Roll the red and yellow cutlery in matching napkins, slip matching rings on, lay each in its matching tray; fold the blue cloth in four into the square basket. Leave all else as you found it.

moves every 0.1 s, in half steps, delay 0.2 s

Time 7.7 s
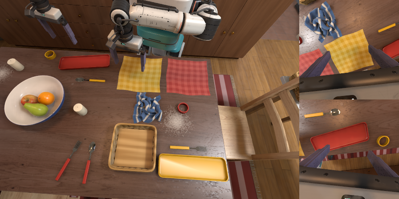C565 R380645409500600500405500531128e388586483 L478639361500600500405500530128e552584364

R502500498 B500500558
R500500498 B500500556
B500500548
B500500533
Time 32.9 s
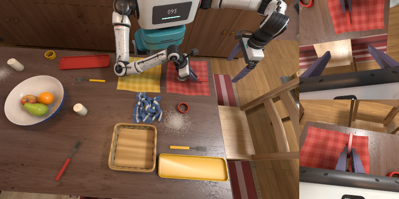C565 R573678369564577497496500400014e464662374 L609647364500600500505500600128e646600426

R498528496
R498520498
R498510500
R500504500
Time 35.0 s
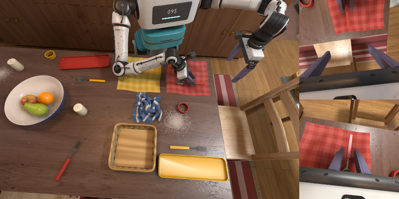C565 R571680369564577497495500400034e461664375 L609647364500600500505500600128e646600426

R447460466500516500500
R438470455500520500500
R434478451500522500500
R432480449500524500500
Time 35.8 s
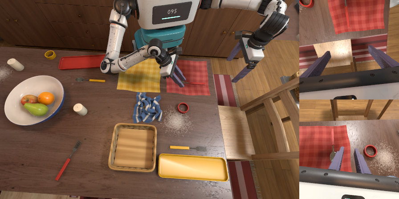C565 R547664352562576480469500405034e445657373 L609647364500600500505500600128e646600426

R430480449500524500500
R430480449500524500500
R430480449500524500500
R428480449500524500500
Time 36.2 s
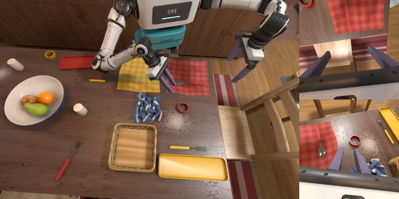C565 R531659341557576469452500412034e435653375 L609647364500600500505500600128e646600426

R428482449500524502500
R428486449500524502500
R428492449500524500500
R426498451500524500500
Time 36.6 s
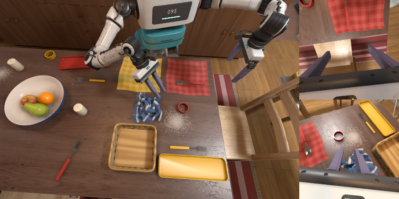C565 R515655330550577459437500423034e426649378 L609647364500600500505500600128e646600426

R426500451498524500500
R426502449498526500500
R424504449500526500500
R424504449498524500503
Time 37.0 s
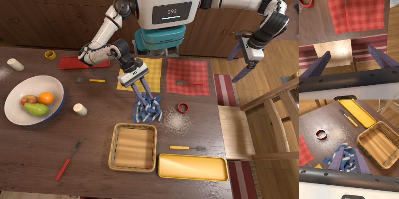C565 R499654318542576451424500435034e418646382 L609647364500600500505500600128e646600426

R424504451498524500500
R426504451500526500500
R424504451500526502500
R424504453498526502500
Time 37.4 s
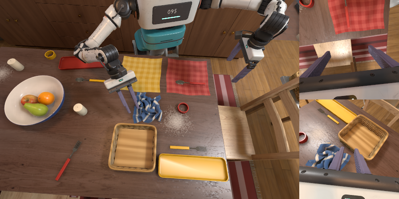C565 R482655307532576443413500451034e412645386 L609647364500600500505500600128e646600426

R424504451498526500500
R426504451498524500500
R424502451498524500500
R424502453498526500500
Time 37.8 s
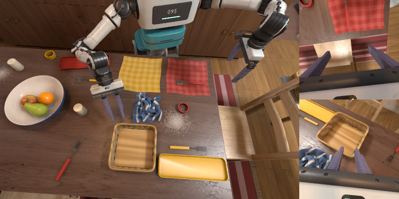C565 R465656296520576438405500469037e410643388 L609647364500600500505500600128e646600426

R424502453498526500500
R424504453498526500500
R424504453500526500500
R424504453500526502500
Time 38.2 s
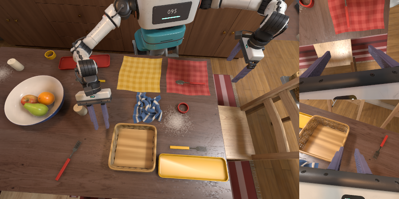C565 R448657285508575434401500488037e410642387 L609647364500600500505500600128e646600426

R424504453498524502500
R426504453498524500503
R428508455498524500500
R430512453498524502500
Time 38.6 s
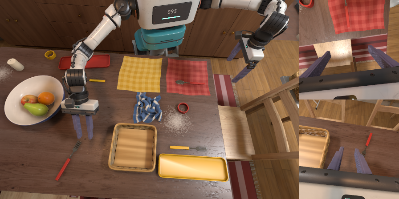C565 R430658275495575434400500507037e413640383 L609647364500600500505500600128e646600426

R440526454498520502500
R450538452498516502500
R456550452496512502500
R464556453496510502500
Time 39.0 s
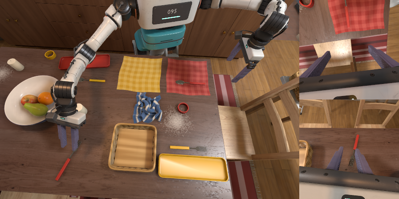C565 R415661265484575436403500524040e419638377 L609647364500600500505500600128e646600426

R468556455498510500500
R474550459498508500500
R481534471498504502500
R489520484498502502500
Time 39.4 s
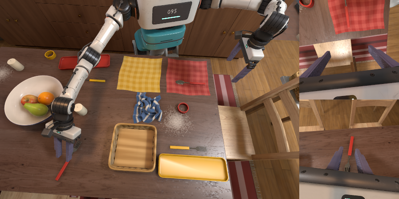C565 R406673254478574436406500533040e427636371 L609647364500600500505500600128e646600426

R496508492
R500502496
hold
hold
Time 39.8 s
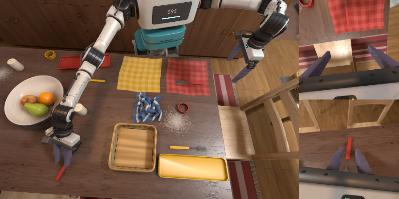C565 R403678250476573436406500535040e433633367 L609647364500600500505500600128e646600426

R500504500500502500500
R500510500
R500518498
R498524498
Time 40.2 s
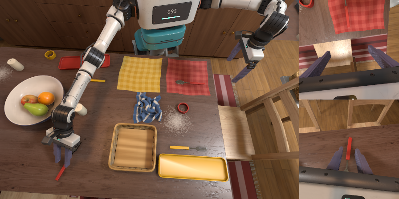C565 R403679250476573436407500535040e433633367 L609647364500600500505500600128e646600426

R498524498
R500524498
R500520498
R500512500
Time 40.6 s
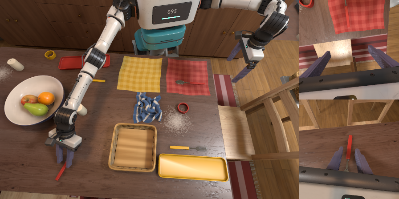C565 R403684249476573436407500536040e435633366 L609647364500600500505500600128e646600426

hold
hold
hold
R498500500500500500493
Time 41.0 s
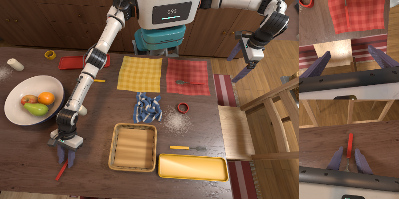C565 R403686249476573436407500536040e436633365 L609647364500600500505500600128e646600426

hold
hold
hold
R502500500500500500493
hold
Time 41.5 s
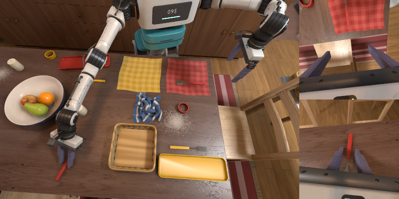C565 R403686249476573436407500536033e436633365 L609647364500600500505500600128e646600426

R498500500500500500493
hold
R502500500500500500493
R502500500
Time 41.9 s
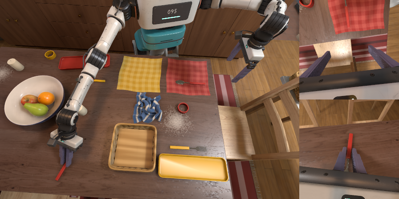C565 R403686249476573436407500536019e436633365 L609647364500600500505500600128e646600426

R498500500500500500495
hold
R500500500500500500495
hold
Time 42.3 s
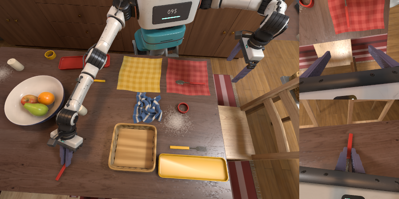C565 R403686249476573436407500536014e436633365 L609647364500600500505500600128e646600426

R500500500
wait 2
R502490502
R506478506
R510458512
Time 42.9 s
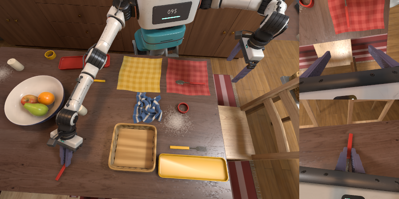C565 R403686249476573436407500536014e436633365 L609647364500600500505500600128e646600426

R515440519
R517428525
R519424527
R523428529500498500500
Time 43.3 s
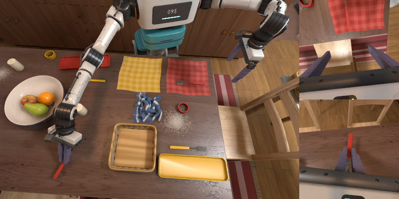C565 R405675253475573436407500536014e430636369 L609647364500600500505500600128e646600426

R531436529500494500500e473494515
R547454534500488498500e471502519
R560474540502482498500e471514527
R570490545502478500500e471518529
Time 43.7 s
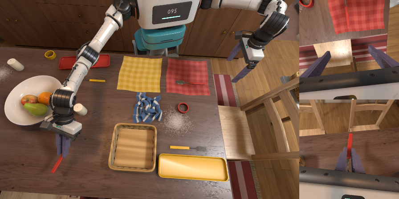C565 R412660259477573435406500533014e424636373 L609647364500600500505500600128e646599426

R576494545500474500500
R580496547500474498500
R580498547502474498500
R580498547502474500500
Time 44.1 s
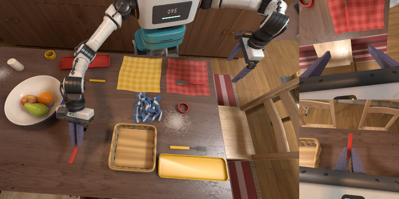C565 R427657269489573432401500516014e417640379 L609647364500600500505500600128e646599426

R578498547500474500500
R578498547500474498500
R580498547502474498500
R578496547502474500500
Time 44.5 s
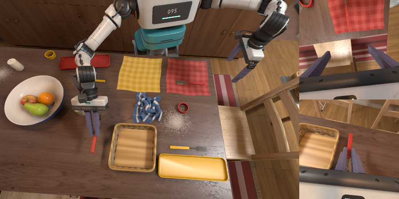C565 R445657280502573431400499497014e413643385 L609647364500600500505500600128e646599426

R578496549500474500500
R578498549500474498500
R578496549502474498500
R578496549502474500500
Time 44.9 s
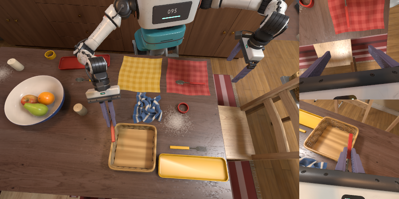C565 R462656291515573433403499478014e412645387 L609647364500600500505500600128e646599426

R578496549500474500500
R578498549500474500500
R578498551500474500500
R578496551500474500500
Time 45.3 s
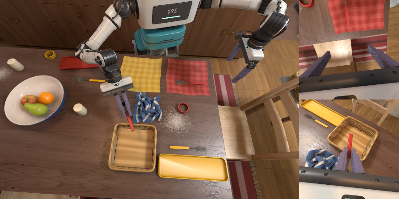C565 R480655302528573438409500459014e414646386 L609647364500600500505500600128e646599426

R576496551502474498500
R576496551502474498500
R576496551500474500500
R576498551500476500500
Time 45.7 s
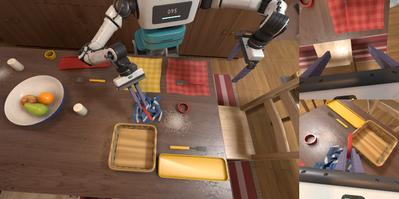C565 R497654314540573445419500442014e418648384 L609647364500600500505500600128e646599426

R576500551500476500500
R574506551500474500500
R574512551500474500500
R574518551500474498500
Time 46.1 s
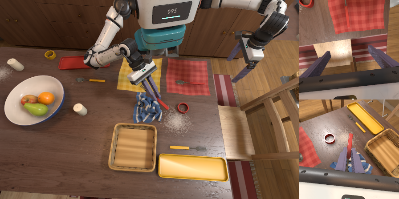C565 R514654325549573453431499427014e425650379 L609647364500600500505500600128e646599426

R572522553500476498500
R570524553500476500500
R570524551500474500500
R572522553502474500500
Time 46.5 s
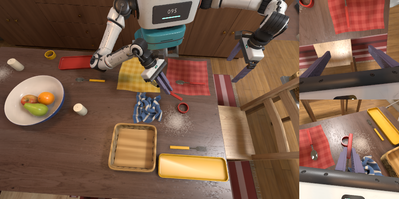C565 R530658337558573463447500415014e432654377 L609647364500600500505500600128e646599426

R572522553502476500500
R570522553500476500500
R570524553500474498500
R570524553500474498500
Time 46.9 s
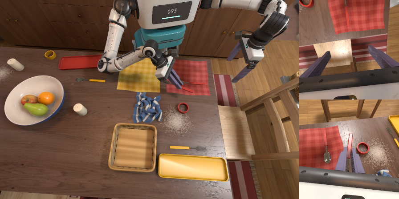C565 R547663349563574476464500407014e442657375 L609647364500600500505500600128e646599426

R568522553500476500500
R566522551500476500500
R562524549500478500500
R549530538500482500500
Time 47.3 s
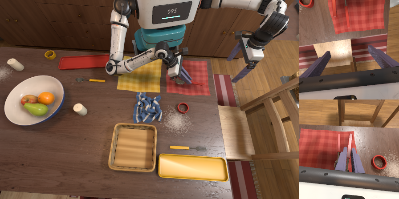C565 R562669361567573488483500402014e453660374 L609647364500600500505500600128e646599426

R535532525500488498500
R519534515500494498500
R508532504500498500500
R500524500
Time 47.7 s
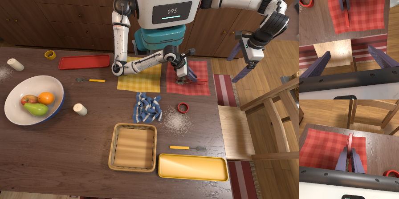C565 R572676368568573497495500400014e461663375 L609647364500600500505500600128e646599426

R500516500
hold
hold
hold
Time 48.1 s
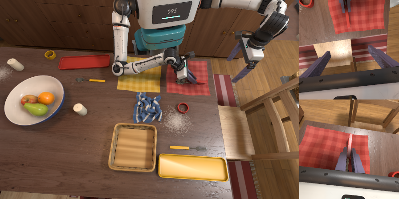C565 R573680368568573497495500400014e460665377 L609647364500600500505500600128e646599426

R500502500
R500506500
R500510498
R500514498
R500512500
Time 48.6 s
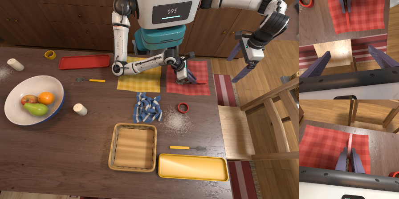C565 R573681368568573497495500400014e460665377 L609647364500600500505500600128e646599426

R500508500
hold
hold
hold
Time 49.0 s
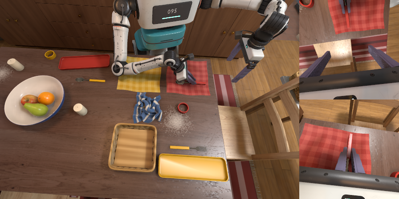C565 R573683368568573497495500400014e459666378 L609647364500600500505500600128e646599426

R500500500500500500520
hold
hold
hold
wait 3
